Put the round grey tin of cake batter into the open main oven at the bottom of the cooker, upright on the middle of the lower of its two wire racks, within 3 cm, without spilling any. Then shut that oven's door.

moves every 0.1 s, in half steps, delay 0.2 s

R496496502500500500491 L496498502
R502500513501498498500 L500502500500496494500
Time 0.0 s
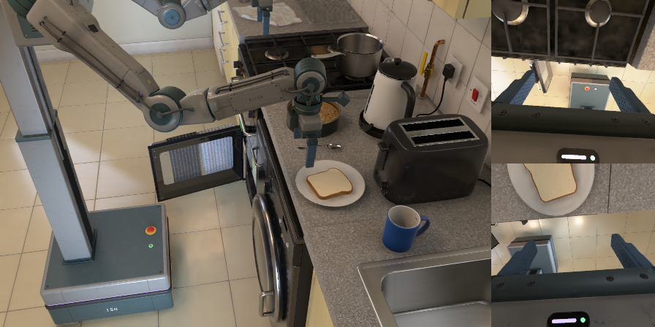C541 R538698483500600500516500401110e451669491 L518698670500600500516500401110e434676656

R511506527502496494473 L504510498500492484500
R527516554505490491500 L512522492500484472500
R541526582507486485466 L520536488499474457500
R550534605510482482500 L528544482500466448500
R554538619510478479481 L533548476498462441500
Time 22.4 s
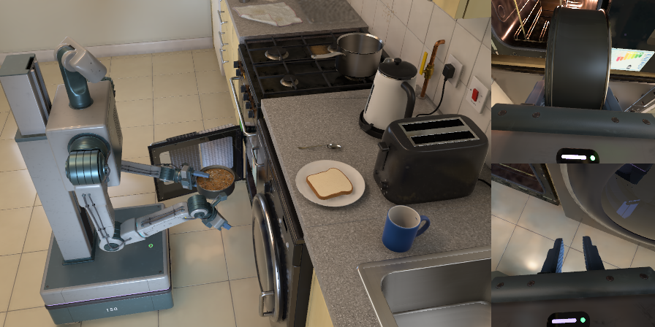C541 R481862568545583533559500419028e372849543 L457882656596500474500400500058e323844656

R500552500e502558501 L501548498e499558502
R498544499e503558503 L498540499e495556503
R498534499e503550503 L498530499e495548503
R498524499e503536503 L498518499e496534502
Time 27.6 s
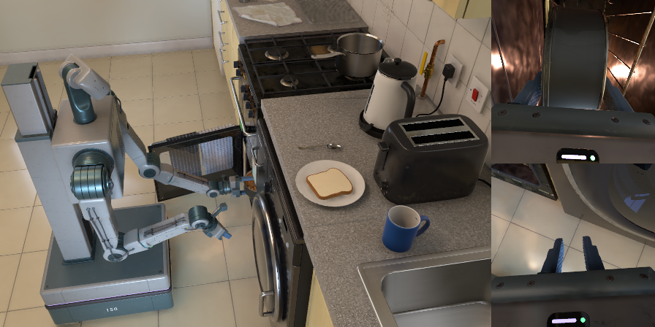C541 R481876568545583533559501419028e373864543 L513914685599500515500400500079e389859658

L435498490
L417496487
L414498487
L427496488
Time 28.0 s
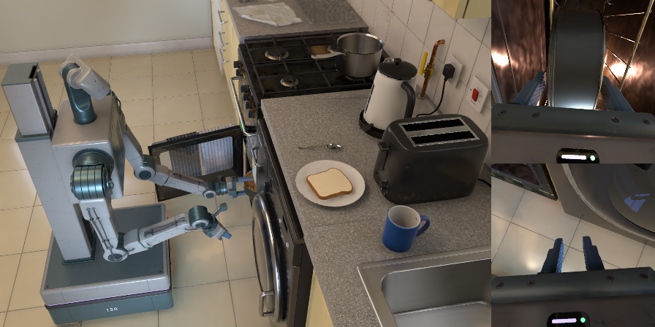C541 R481876568545583533559501419028e373864543 L507915684599500515500400500079e383861658

L451496493
L473498495
hold
L496496499500500500460
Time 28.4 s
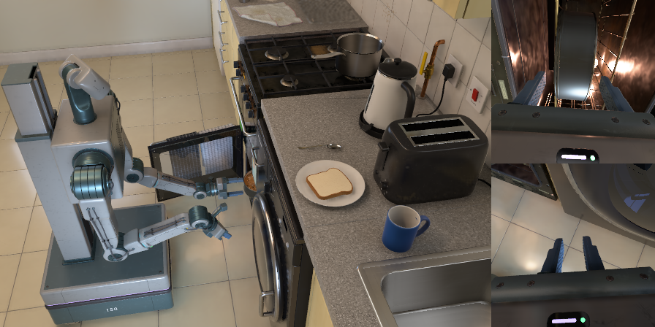C541 R481876568545583533559501419028e373864543 L497915682599500515500400500079e369864656

L498496499500500500460
L500496500500500500460
L500496500500500500460
L500496500500500500460
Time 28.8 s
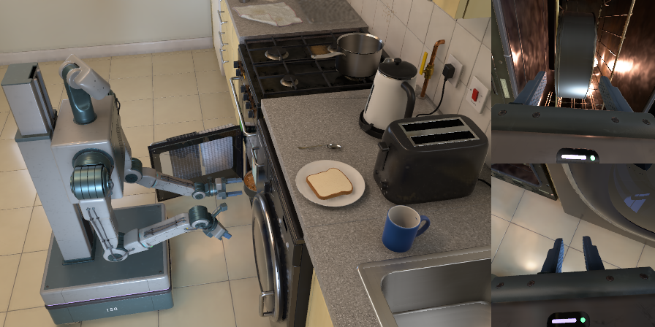C541 R481876568545583533559501419028e373864543 L495915682599500515500400500078e368864656

L500496500500500500463
hold
hold
hold
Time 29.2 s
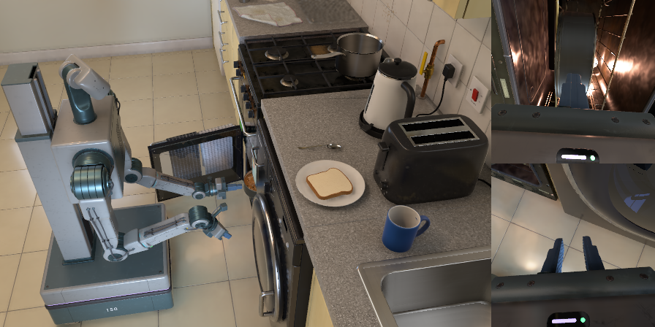C541 R481876568545583533559501419028e373864543 L495915682599500515500400500000e368864656

hold
hold
hold
L500500500
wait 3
L501498498
hold
